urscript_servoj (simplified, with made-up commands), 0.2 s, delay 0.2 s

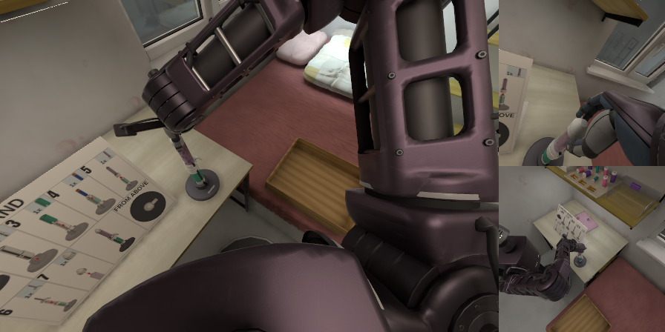R joints 125 9 -114 122 67 -57 118, 408 108 1037, -4 20 -98, 98 17 0, 36, tips 12 13 104, 20 61 105, 4 62 105, -9 35 48, -18 35 44. Torso joints 655. Base. Camera 116 -14 1359, 49 -10 -87, -20 -98 0
servoj([2.1739, 0.1647, -1.9901, 2.1355, 1.1771, -0.9912, 2.0636])
rq_move(141)
set_thumb([0.012, 0.013, 0.104])
set_index([0.020, 0.061, 0.105])
set_middle([0.004, 0.062, 0.105])
set_ring([-0.009, 0.035, 0.048])
set_little([-0.018, 0.035, 0.044])
set_torso([0.655])
set_base([0.000, 0.000, 0.0000])

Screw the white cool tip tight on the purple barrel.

servoj([2.1575, 0.2433, -2.0155, 2.1185, 1.1826, -0.7926, 1.7558])
rq_move(135)
set_thumb([0.013, 0.014, 0.104])
set_index([0.020, 0.065, 0.105])
set_middle([0.005, 0.064, 0.105])
set_ring([-0.009, 0.034, 0.052])
set_little([-0.018, 0.033, 0.049])
set_base([0.000, 0.000, 0.0001])
